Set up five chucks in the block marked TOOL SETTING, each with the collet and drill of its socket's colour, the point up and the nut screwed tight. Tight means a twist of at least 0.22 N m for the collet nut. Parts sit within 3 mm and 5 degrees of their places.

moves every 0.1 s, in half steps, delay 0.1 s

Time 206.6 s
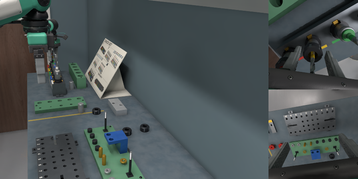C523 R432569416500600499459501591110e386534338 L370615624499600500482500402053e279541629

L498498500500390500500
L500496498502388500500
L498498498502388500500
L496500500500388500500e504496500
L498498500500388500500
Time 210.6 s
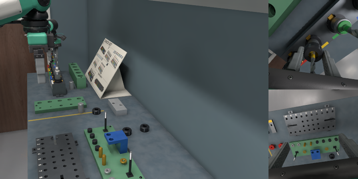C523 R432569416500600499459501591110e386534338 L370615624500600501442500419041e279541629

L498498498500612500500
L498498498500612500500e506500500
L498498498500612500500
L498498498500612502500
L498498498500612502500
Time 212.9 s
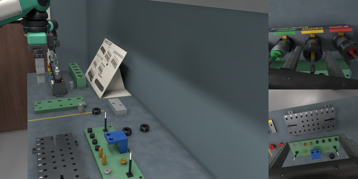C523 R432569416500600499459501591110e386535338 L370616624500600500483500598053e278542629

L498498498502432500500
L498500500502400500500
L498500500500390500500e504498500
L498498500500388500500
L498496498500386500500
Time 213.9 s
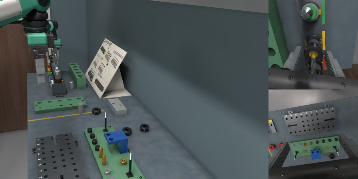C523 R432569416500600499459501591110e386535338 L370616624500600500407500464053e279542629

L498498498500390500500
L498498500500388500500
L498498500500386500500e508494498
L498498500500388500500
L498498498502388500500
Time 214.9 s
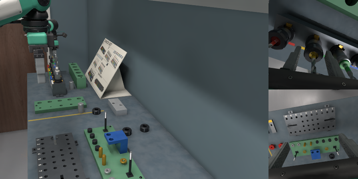C523 R432569416500600499459501591110e386534338 L370616624500600500575500433053e279541629

L498498500500388500500
L498496500500390500500
L498498500500388500500
L498500500500388500500
L498500498500388500500e510492498
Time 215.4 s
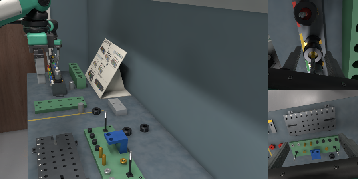C523 R432569416500600499459501591110e386535338 L370616624500600500596500529053e279540629

L498498498500388500500
L498496498500388500500
L498498500500412500500
L498498500500456500500
L498498500
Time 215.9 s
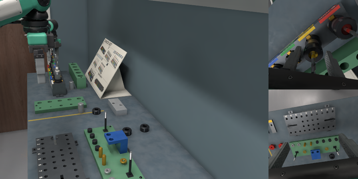C523 R432569416500600499459501591110e386535338 L370616624500600500536500593053e279539629

hold
hold
L498498500500500500460
L498498500500500500460
L498498500500500500460
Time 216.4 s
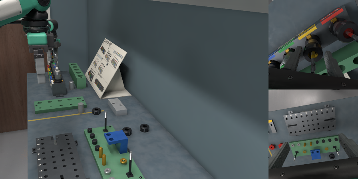C523 R432569416500600499459501591110e386535338 L370616624500600500535500594042e279539629

L498498500500500500490
L498498500500524500490
L498498500500568500490
L498498500500600500500e506500500
L498498500500610500500
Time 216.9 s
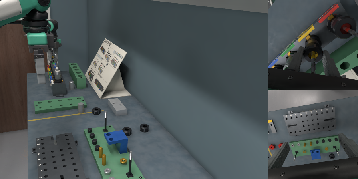C523 R432569416500600499459501591110e386535338 L370616624500600500563500578041e279539629

L498498500500612500500
L498498500500612500500e502502500
L498498500500612500500
L498498500500614500500e504500500
L498498500500612500500
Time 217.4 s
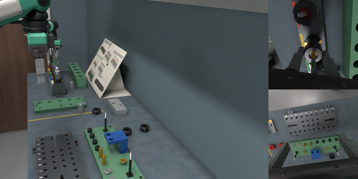C523 R432569416500600499459501591110e386535338 L370616624499600500600501497041e279540629

L498498500500612500500
L498498500500612500500e502502500
L498498500500614500500
L498498500500612500500e504500500
L498498500500610500500
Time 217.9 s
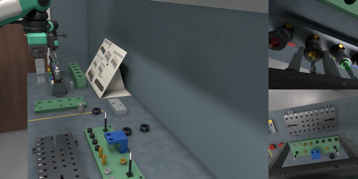C523 R432569416500600499459501591110e386534338 L370616624499600500548500412041e279541629

L498498500500612498500e502498500
L498498500500612498500
L498498500500612500500
L498498500500612500500
L498498500500612500500e508496498
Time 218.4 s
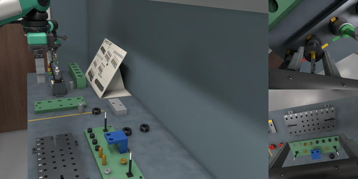C523 R432569416500600499459501591110e386534338 L370616624499600500442500419041e279542629

L498498500500612500500
L498498500500612500500
L498498500500612500500
L498498500500614500500e506500500
L498498500500612500500
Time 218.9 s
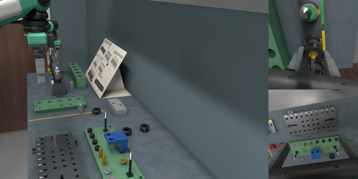C523 R432568416500600499459501591110e386535338 L370616624499600500400499498041e279542629

L498498498500610500500
L498498500500610500500e502504500
L498498500500612500500
L498498500500614500500e502500500
L498498500500588500500
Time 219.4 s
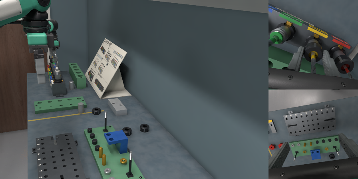C523 R432569416500600499459501591110e386535338 L370616624499600500446499584041e279543629

L498498500500542500500
hold
hold
L498498500500500500512
hold
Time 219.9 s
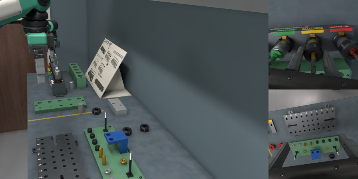C523 R432569416500600499459501591110e386534338 L370616624500600500483499599041e279543629

L498498498
hold
L498498498500492500500
L498498500500454500500
L498498500500414500500e508492498
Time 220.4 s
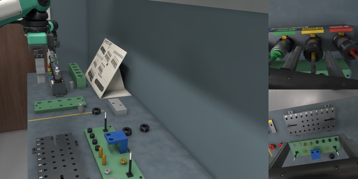C523 R432569416500600499459501591110e386534338 L370616624499600500477499597053e279543629

L498500498500392500500
L498498498500388500500
L496498500500390500500
L496498500500388500500
L498498500500388500500e504496500
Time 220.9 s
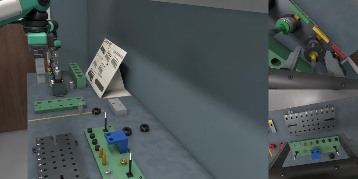C523 R432569416500600499459501591110e386535338 L370616624499600500406499535053e279542629

L500498500500390500500
L500498498502388500500
L498500498502388500500e502498500
L498498498500390498500
L496498500500388498500e506492498
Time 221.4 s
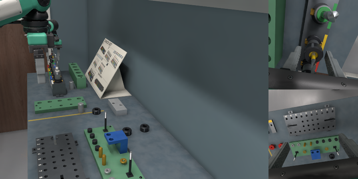C523 R432569416500600499459501591110e386534338 L370616624499600501421500438053e279541629

L496500500500388500500
L500496500500388500500
L498498498500390500500
L498500498500390500500e504498500
L498498500500388500500
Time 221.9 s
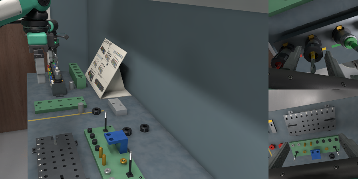C523 R432569416500600499459501591110e386535338 L370616624499600500501500400053e279541629

L498498500500390500500
L498500500500388500500e508492498
L498498498502388500500
L498496498502388500500
L496498498500390500500
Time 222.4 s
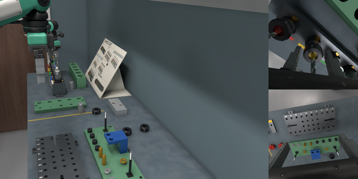C523 R432569416500600499459501591110e386535338 L370616624500600501591501459053e279540629

L496500500500388500500
L498498500500386500500e506496500
L500498500500388500500
L500498500500390500500
L498500500500388500500e508494498
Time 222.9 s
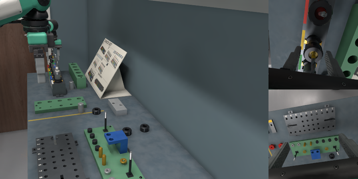C523 R432568416500600499459501591110e386534338 L370616624500600501588500548053e279539629

L498498500500396500500
L498496498500434500500
hold
hold
hold
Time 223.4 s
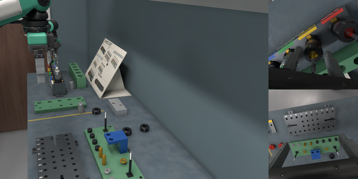C523 R432569416500600499459501591110e386535338 L370616624499600500535500594053e280539629

L496498500500500500460
L496498500500500500460
L496498500500500500460
L496498500500508500490
L496498500500546500490
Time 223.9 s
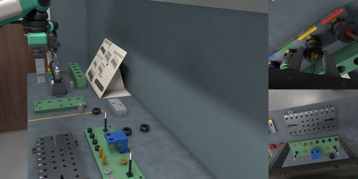C523 R432569416500600499459501591110e386535338 L370616624499600500536500593041e279539629

L496498500500586498490
L496498500500604498500e502500500
L496498500500608500500
L498498500500610500500
L498498500500610500500
